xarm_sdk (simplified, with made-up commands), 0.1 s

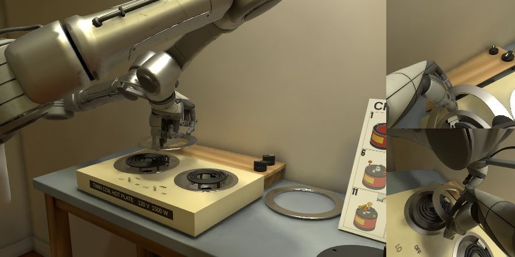R 536 -3 124, -8 9 -99, 86 51 -3, 4, tips 17 36 123, 19 66 124, 7 47 74, -11 45 66. L 670 42 125, -1 -12 -99, -99 -13 3, 5, tips 17 -35 123, 18 -66 124, 7 -47 73, -11 -45 65. Base. Camera -81 -773 412, 67 70 -23, 72 -70 -2
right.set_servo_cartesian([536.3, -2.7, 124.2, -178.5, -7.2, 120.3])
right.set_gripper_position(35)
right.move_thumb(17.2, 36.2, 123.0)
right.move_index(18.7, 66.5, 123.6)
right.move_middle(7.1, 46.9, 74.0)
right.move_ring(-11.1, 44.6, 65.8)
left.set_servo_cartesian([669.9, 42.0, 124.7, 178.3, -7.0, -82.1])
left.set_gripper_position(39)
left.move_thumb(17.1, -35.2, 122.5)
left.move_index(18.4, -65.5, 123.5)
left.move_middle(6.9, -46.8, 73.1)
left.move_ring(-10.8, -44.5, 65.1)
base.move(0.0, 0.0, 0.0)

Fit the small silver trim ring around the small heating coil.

right.set_servo_cartesian([526.6, -49.5, 122.7, -177.9, -6.8, 118.0])
right.set_gripper_position(0)
right.move_thumb(17.2, 40.8, 121.4)
right.move_index(19.0, 61.2, 121.2)
right.move_middle(7.1, 46.9, 73.9)
left.set_servo_cartesian([662.6, -9.7, 123.2, 178.2, -6.9, -84.6])
left.set_gripper_position(0)
left.move_thumb(17.1, -41.1, 120.4)
left.move_index(18.7, -62.7, 122.2)
left.move_middle(6.8, -46.9, 73.7)
left.move_ring(-10.8, -44.5, 65.0)
base.move(0.1, 0.0, 0.0)
